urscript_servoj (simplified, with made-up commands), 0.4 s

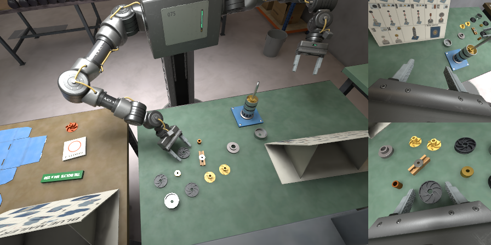R joints 80 43 -117 107 -12 -26 -88, 577 -167 17, 54 46 -71, 65 -76 0, 76. L joints 120 96 -113 120 -53 8 -96, 459 464 216, 58 -41 -71, -57 -82 0, 76. Torso joints 677. Base. Camera 961 -241 790, -57 13 -81, 29 95 -5
right: servoj([1.3924, 0.7518, -2.0355, 1.8700, -0.2058, -0.4560, -1.5346])
right: rq_move(79)
left: servoj([2.0968, 1.6705, -1.9694, 2.0970, -0.9260, 0.1389, -1.6788])
left: rq_move(78)
set_torso([0.677])
set_base([0.000, 0.000, 0.0000])

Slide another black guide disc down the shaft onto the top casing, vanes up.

right: servoj([1.3920, 0.7510, -2.0352, 1.8686, -0.2060, -0.4554, -1.5344])
right: rq_move(211)
